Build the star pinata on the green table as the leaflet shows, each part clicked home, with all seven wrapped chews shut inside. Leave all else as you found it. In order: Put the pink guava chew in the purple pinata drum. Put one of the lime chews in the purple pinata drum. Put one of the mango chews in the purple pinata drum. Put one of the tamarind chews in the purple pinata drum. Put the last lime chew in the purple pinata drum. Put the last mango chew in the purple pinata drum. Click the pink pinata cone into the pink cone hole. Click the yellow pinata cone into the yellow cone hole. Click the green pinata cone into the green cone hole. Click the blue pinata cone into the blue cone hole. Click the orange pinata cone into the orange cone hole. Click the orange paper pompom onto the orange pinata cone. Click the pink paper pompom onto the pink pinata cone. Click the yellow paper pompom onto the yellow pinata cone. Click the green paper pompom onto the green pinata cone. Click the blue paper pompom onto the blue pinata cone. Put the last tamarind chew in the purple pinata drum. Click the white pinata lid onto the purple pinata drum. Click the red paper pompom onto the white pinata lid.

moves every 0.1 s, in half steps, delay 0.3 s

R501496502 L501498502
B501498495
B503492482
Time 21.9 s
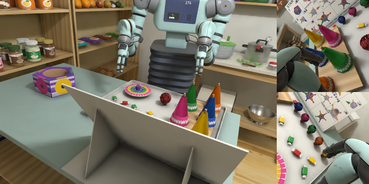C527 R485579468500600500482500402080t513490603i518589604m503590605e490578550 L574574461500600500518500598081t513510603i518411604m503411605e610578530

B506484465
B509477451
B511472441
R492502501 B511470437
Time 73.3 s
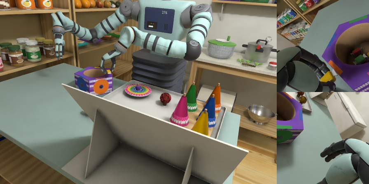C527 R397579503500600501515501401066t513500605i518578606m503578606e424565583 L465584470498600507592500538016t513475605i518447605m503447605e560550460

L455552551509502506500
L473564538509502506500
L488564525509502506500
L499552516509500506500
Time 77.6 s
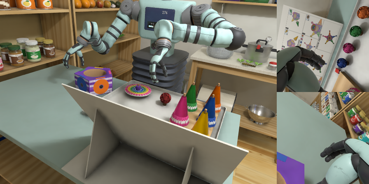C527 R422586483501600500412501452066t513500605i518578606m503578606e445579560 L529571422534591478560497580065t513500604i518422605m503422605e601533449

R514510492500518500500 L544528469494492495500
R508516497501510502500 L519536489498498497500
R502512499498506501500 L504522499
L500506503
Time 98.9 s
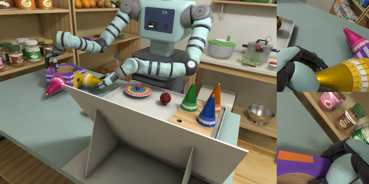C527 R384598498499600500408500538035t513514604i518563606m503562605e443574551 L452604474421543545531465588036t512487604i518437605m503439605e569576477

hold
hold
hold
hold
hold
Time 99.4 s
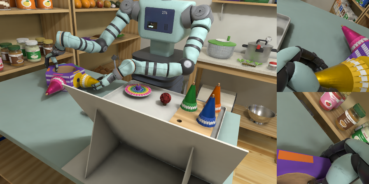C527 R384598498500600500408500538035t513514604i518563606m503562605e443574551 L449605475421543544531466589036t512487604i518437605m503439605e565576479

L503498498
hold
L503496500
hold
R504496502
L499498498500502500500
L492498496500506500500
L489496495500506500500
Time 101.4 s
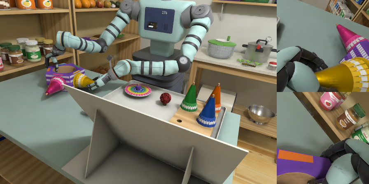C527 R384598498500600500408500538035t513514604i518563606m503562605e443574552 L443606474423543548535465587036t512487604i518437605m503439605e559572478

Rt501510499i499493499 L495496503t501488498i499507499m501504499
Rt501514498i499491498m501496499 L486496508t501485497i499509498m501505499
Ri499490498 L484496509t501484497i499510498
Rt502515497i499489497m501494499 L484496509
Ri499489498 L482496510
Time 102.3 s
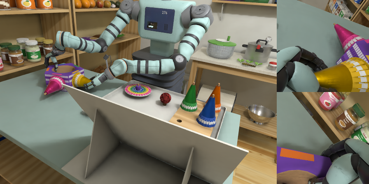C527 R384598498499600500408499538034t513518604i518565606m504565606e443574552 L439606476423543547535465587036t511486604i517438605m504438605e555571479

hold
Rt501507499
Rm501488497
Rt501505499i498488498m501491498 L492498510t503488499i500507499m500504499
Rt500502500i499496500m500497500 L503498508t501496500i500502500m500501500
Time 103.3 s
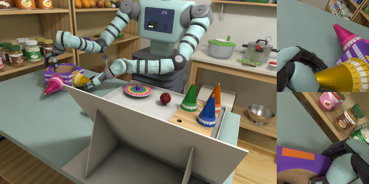C527 R384598498499600500408499538037t513519604i519569606m503568607e443574552 L439605476423543548535466587038t510488604i517437605m504437605e554571480

R502466486501480502500t500486500i500510499m500510498 L581460473496502488500t502511500i500487500m500486500
R499486481500472500500t500485500i499510499m500509499 L587462474492500479500t502509500i501489500
R498496477500466500500t500489500i499504499m500505499e471488521 L585464475489500471500t502505500e552460449
R497498475500464500500t500494500i499500500m500501500e467486523 L582468474489502466500
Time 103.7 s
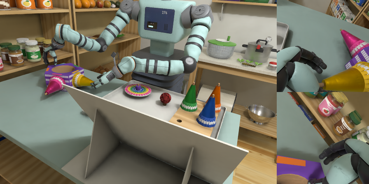C527 R384589496500600500405500532045t513514604i519573606m503572606e443572549 L452600471425546547534466588050t510493604i517431605m504430605e565572474

R498498477500464500500i500498500 L582468474488502465500
R500496476497464500500 L583470476488502465500
R504496475497462500500 L583470476488502465500
R508496477500462500500 L582468474488500465500
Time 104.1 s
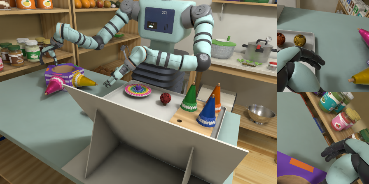C527 R383589491500600501400500507065t512501605i518579605m503579605e437570553 L471594465437565542526467591065t512500604i518422605m504422605e578565463

R509496479500464500500 L582470474488500465500
R508496477497464500500 L583472476489502464500
R510498476497464500500 L582470477489502464500
R511498478499464498500 L580470475488500465500
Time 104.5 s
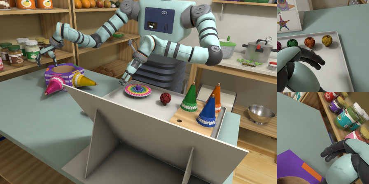C527 R384588485500600501402500479065t512500605i518578605m503579605e433568556 L489588459455582535518470594065t512500604i518422605m504422605e586554456

R513498481499462498500 L582470474486500463500
R516498484500462500500 L582470474488500462500
R519500485500466500500 L580472475489500464500
R517500486497468500500 L580472475488500465500
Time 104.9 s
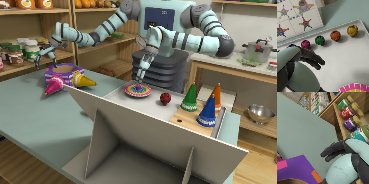C527 R386589479500600500412500453065t512500605i518578605m503579605e430566558 L507583453478594526511476596065t512500604i518422605m504422605e593542451

R515498490497472500500 L582472474488500465500
R513498491500476500500 L582472474488500465500
R511498492500480500500 L582472474486500463500
R508498494499486498500 L582474474488500462500
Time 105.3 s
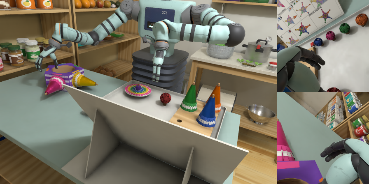C527 R389589476500600500427500432065t512500605i518578605m503579605e429565560 L526578447503598517505483598065t513500604i518422605m504422605e599529448

L580474475489500464500
R503496500500498500500 L580476475488500465500
L577488478487500468500e523484508
L568504482490498472500
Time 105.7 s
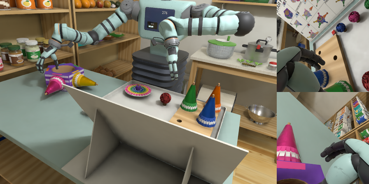C527 R391590474500600500436500423065t512500605i518578605m503579605e428564560 L544572440529595508502491600065t512500604i518422605m504422605e605518449

L546524490495498482500
L522536497497500492500
L507524500
hold
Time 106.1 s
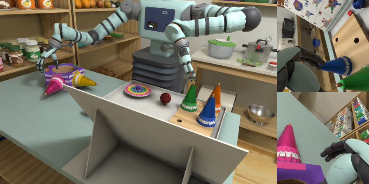C527 R392589474500600500437500423065t512500605i518578605m503579605e428564560 L560572436548588501500499600065t512500604i518422605m504422605e611513450

hold
hold
hold
hold
hold
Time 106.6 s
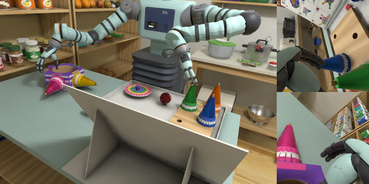C527 R391589474500600500437500423065t512500605i518578605m503579605e428564560 L562576435550587500500500600065t512500604i518422605m504422605e612516451

L500496503
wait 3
R496508505t500505500i500494500m500495500 L504510502t500493500i500506500m500505500
R492520506 L507524503
R493526505i500494500m500495500 L510532503t500494500i500506500m500505500
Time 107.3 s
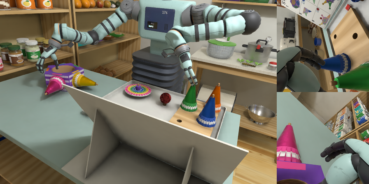C527 R391589474500600500437500423065t512500605i518578605m503579605e428564560 L562576435550587500500500600065t512500604i518422605m504422605e611516451

R498528504t500504500i500494500m500495500 L510536500t500494500i500506500m500505500
R500524503t500504500i500494500m500495500 L508540501t500494500i500506500m500505500
R501516502t500504500i500495500m500495500 L508538504i500506500m500505500
R501508502t500504500i500495500m500495500 L507532503t500496500i500505500m500505500
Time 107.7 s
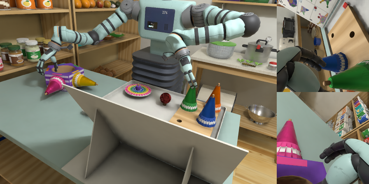C527 R390594475500600500437500423056t513505605i518572605m503574605e428565561 L563581435550587500500500600054t513494604i518428605m504427605e612519451

Rt500504500i500495500m500495500 L504526502t500496500i500505500m500505500
Rt500504500i500495500m500495500 L502522503t500496500i500504500m500505500
Rt500504500i500501500m500495500 L501514502t500496500i500504500m500505500
Rt500504500m500495500 L501506502t500501500i500499500m500505500
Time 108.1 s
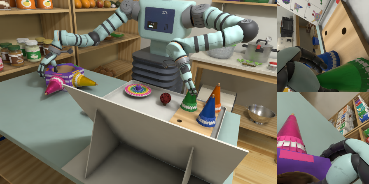C527 R390598475500600500437500423045t513509605i518566605m503568605e429566562 L564590435550587500500500600042t513488604i518435605m504433605e612525451

Rt500505500m500499500 L502502503m500505500
Rt500502500i500498500m500499500 Lt501497500i500502500m499500500
Rt500504500i500495500m500498499 Lt502491499i500505499m500500499
hold
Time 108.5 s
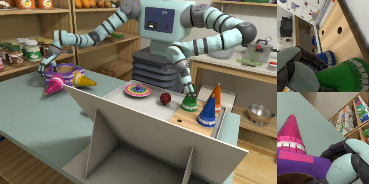C527 R390598475500600500437500423038t513513605i518565605m503563606e429566562 L564593435550587500500500600037t511487604i518437605m504438605e612527452

Rt500504499m500496499 Lt501491499m500501499
Rt500505499i500497499 Lm500502500
hold
L501496502t501493500
R499496506498508501500 L501488502
R494496509498516501500 L501478502
R489496515500526500500 L501466502
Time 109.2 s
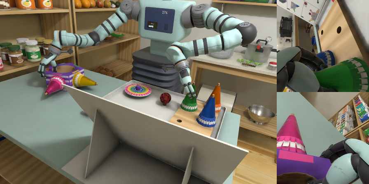C527 R390598475500600500437500423036t513514604i518563605m503562605e429566562 L564594435550587500500500600037t512487604i518437605m503438605e612528452

R487496519500534500500 L501454502
R485496520500536500500t502506499i499497500 L495442503501498504500
R486496522500536500500t503507499i499496500 L487432506502498510500
R489496522501538502500e506504491 L477426509507500520500e517466507
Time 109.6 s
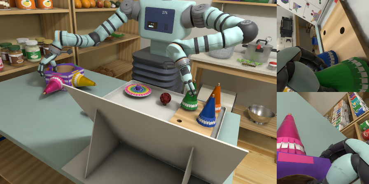C527 R388598476500600500428500431036t512514604i518562605m503562605e430567562 L564590435550587500500500600037t512487605i518437605m503438605e613525451

R490496524501538502500m500496499 L466428511511500529500
R492496523500538500500t504507499 L453440516513500532500
R493496525500538500500 L437454522513500532500
R494498523501538502500 L423470527511500534500
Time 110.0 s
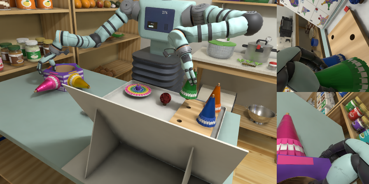C527 R385598481500600500412500453036t511514604i518562605m503562605e432568561 L561576436542591502500497600036t512486605i518437605m503438605e615516452

R497498524501536502500 L416482530511500534500
R498496526500536500500 L409490530513500532500
R500498527502538499500 L407496531513500532500e452534484
R502498528502538499500 L408500533510500532500
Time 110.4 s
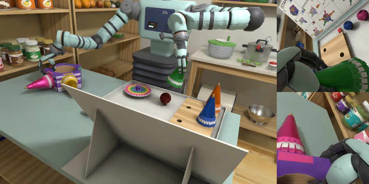C527 R383598486500600499402500480035t513514604i518562605m503562605e435571558 L547566441518598511502488599036t512486605i518437605m503438605e614513452

R504496527501536502500 L408500533510500532500
R506498525501536502500 L408500533511500534500
R507498524500536500500 L408500533511498534500
R508498521502530499500e513500481 L407504531511498534500e447556501
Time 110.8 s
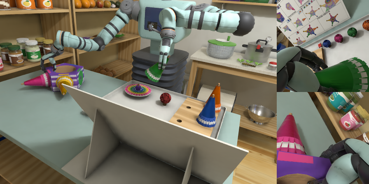C527 R383598491500600499400500508035t513514604i518562605m503561605e439573555 L526565448495598520506480598036t512486605i518437605m503438605e603518448

R506498515502522499500 L409512530511500534500t500493499i499505500
R504498509 L414524531511500536500
R502498503500504500500 L417534529511500536500
L423548527511500536500
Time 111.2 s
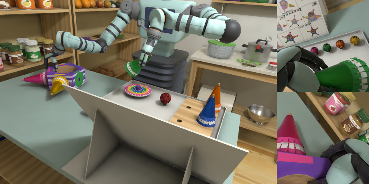C527 R384598496500600500406500533035t513514604i518562605m503561605e443574551 L504565455472592529511473596036t512486605i518437605m503438605e591527447

L430558525511498536500
L434566524512498535500
L436574523512500535500
L437576522511500536500
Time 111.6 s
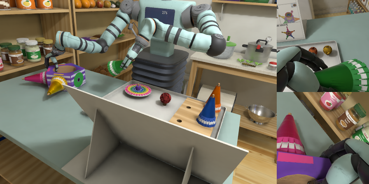C527 R384598497500600500408500538035t513514604i518562605m503561605e444574550 L485573461450579537519468593036t512486605i517437606m503438605e583543451

L438576524510498535500
L438572524509498530500
L441568524508498526500
L447558522504498517500e458532544
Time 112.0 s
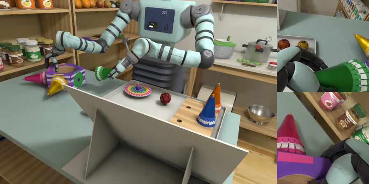C527 R384598497500600500407500538035t513514604i518562605m503561605e444574550 L469587466433559544528465590036t511486605i517437606m503438605e579562461

L453544520500498507500e454516532
L464528518
L475514513
L487504509
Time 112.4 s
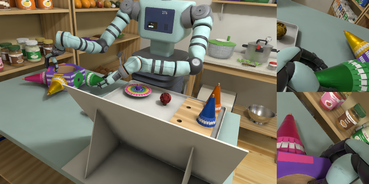C527 R384598497500600500407500538035t513514604i518562605m503561605e444574550 L455601471423543547534465587036t511486605i517437606m503438605e571572472

L498500504
hold
hold
hold
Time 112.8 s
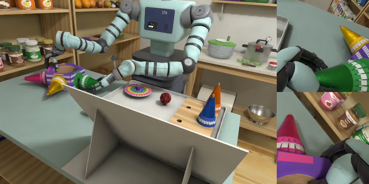C527 R384598497500600500407500538035t513514604i518562605m503561605e444574550 L449605473422543546533466588036t511486605i517437606m503438605e565574476

Lt499493499
L500498503501500502500
L495498503501498504500
L493498505502496506500
L493498507
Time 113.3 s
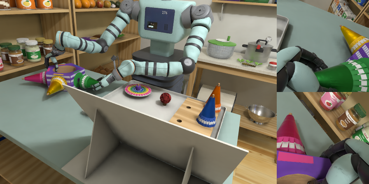C527 R384598497500600500408500538035t513514604i518562605m503561605e444574550 L449605473422543546533466588037t511486605i517437606m503438605e565574476

L493498507502498503500
L495498503
L494496502
L492496503
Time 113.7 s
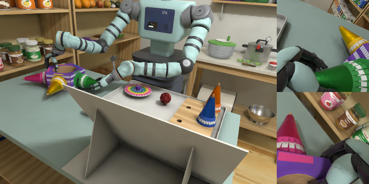C527 R384598497500600500408500538035t513514604i518562605m503561605e444574550 L447606475420540545533466588037t510486604i517437606m503438605e564575478

L493496505t502493499
L492496506
Rt501507500i499496499m501498500 L493496505
hold
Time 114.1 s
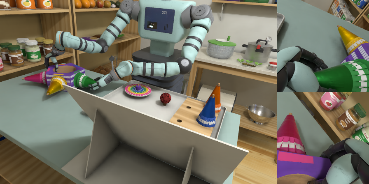C527 R384598497500600500408500538035t513514604i518562605m503561605e444574550 L445606475420539545533465588037t510486604i517437606m503438605e562575480

hold
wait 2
Rt502509499i499495499m501496499 L493498505t500491499i500506499
Rt502514498i499491499m501495499 L486498508t501486498i500509498m501504499
Rt502515497i499491498 L483496507t501485497i500510498m501505499
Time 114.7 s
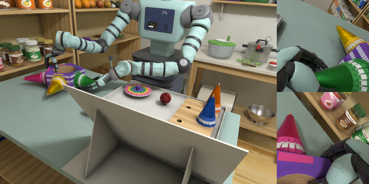C527 R384598497500600500408500538035t512514605i518562605m503562606e444574550 L444606475420539545532465588037t511487604i517437606m503438605e560575480

Ri499491498m500494498 L483496507t501484497i500511498m501506499
L482496510
Rt502512498i499489498 L481496511
R506498498500500500500t502510499i499487498m501490498 L481496511
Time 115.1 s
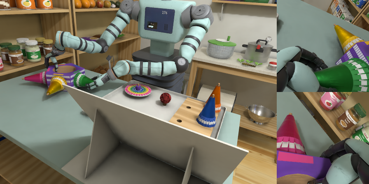C527 R384598497500600500408500538034t512515605i518562605m504562606e444574550 L441606476420539545532465588036t511486604i518437605m504438605e557575481

L482496513
L486496512
Rt501507498m501488497 Lt504484497m500505498
hold
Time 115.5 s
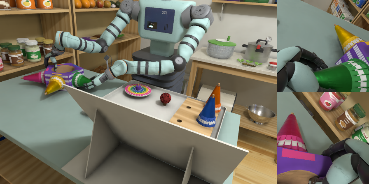C527 R383598498499600500408499538034t513520604i518567606m503566606e444574551 L438606477420539545532465588036t509486604i518437605m504438605e554574483

hold
R509498496t501505499i499489498m501491498 L502498506t503488499i500508499m500504500
R509494496t500502500i499496500m500497500 L516496501t501496500i500503500m500501500e514500488
R510480498t500500501i500501500m500501500 L528494495t499500500i500499500m500499500
R506466498t501500500i500502500m500502500 L542486487t499501500i500499500
